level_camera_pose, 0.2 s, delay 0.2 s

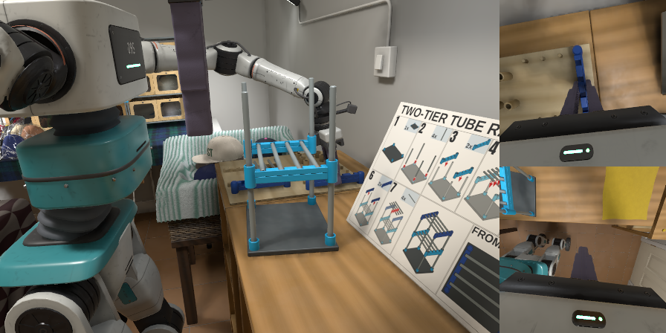R -54 64 338, 0 100 -1, 6 -1 -100, 0. L 231 376 957, 21 98 3, 17 0 -99, 17. Base. Camera 406, -2 32 95, 100 6 0
R486516334500600499506499400000 L558594489521598503517500401017 B500500500

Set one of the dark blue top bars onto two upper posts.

L558583489521598503517500401000
